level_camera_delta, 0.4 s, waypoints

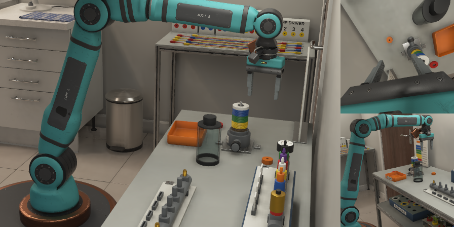R 308 547 1710, 0 100 0, -92 0 39, 74. Camera 767, 1 34 94, 100 -2 0

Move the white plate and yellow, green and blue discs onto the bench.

R452493581500484500500
